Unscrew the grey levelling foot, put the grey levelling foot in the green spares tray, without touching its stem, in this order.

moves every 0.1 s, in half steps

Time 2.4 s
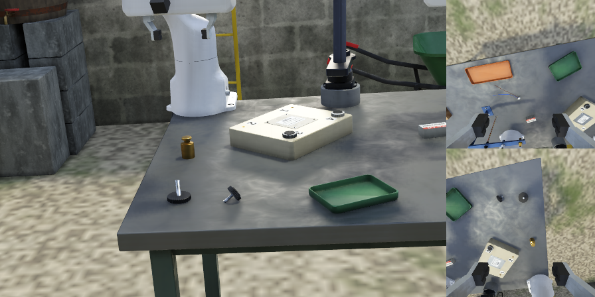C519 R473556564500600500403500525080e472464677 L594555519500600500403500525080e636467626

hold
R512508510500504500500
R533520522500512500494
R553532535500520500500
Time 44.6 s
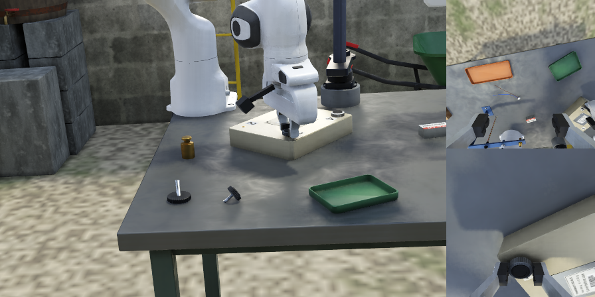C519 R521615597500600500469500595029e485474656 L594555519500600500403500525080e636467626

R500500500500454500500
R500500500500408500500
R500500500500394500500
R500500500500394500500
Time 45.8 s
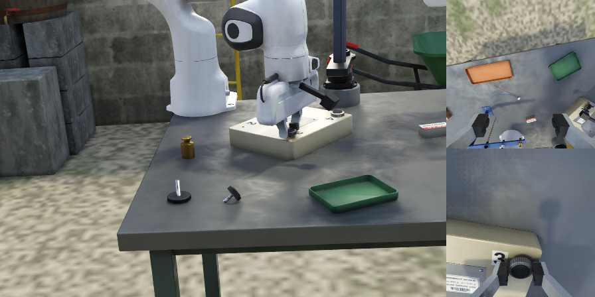C519 R521615597500600500453500411029e471477650 L594555519500600500403500525080e636467626

R498500500500394500500
R498500500500396500500
R498500498500396500500
R500500498500396500500e463514489
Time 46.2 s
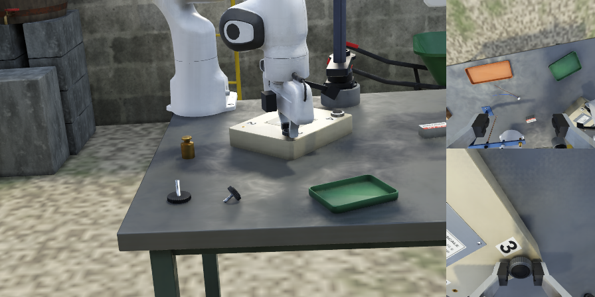C519 R521615597500600500534500406029e465479648 L594555519500600500403500525080e636467626

R500500498500396500500
R500500498500394498500
R500500498500394498500
R500500498500396500500
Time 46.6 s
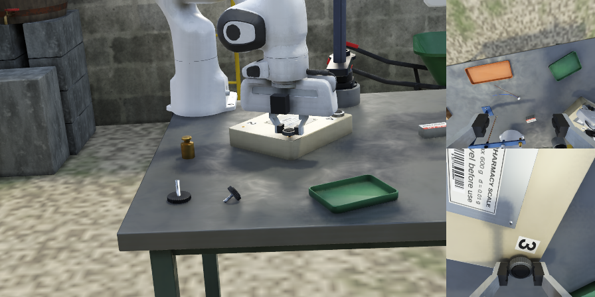C519 R521615597500600500593500463029e457482646 L594555519500600500403500525080e636467626

R500500498500396500500
R500500498500396500500
R500500498500396500500
R500500498500394500500
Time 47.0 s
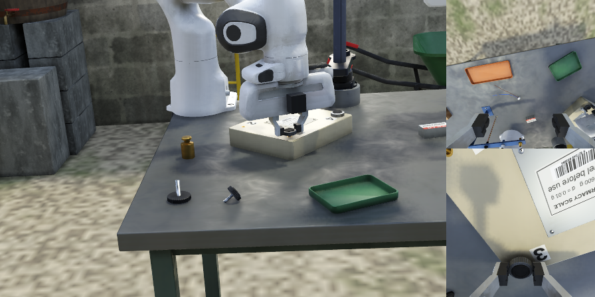C519 R521615597500600500590500543029e450485644 L594555519500600500403500525080e636467626

R500500498500394500500
R500500498500404500510e466524490
R502500498500446500509e478516494
R502500498500496500500
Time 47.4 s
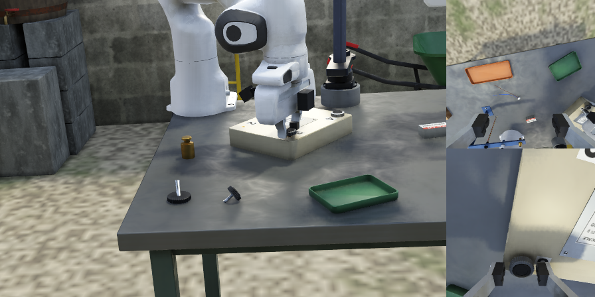C519 R521615596500600499553500585039e444489642 L594555519500600500403500525080e636467626

R500502502502550500500
R498500500500590500500
R500500500500604500500
R502500502500604500500
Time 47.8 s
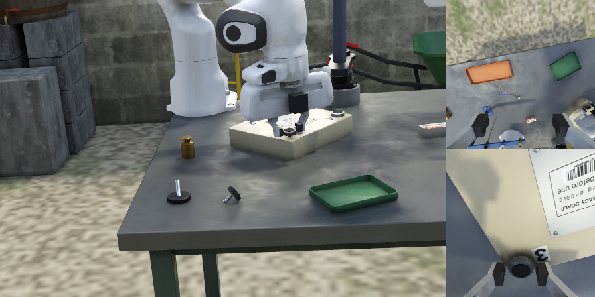C519 R521615597500600500594500533038e449486643 L594555519500600500403500525080e636467626

R500500500500604500500
R500498500500604500500
R498500500500604500500
R500500500498602500500
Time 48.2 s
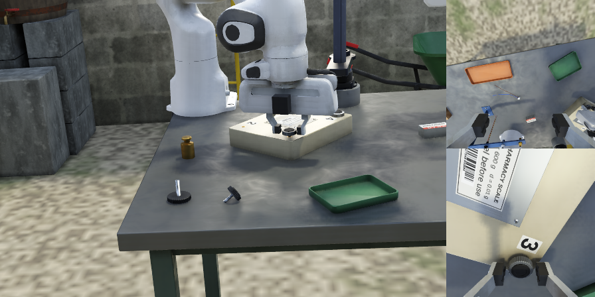C519 R521615597500600500588500453038e456482645 L594555519500600500403500525080e636467626

R500500500498602500500
R500500500500602500500
R500500500500602500500e524490508
R500500500500604500500
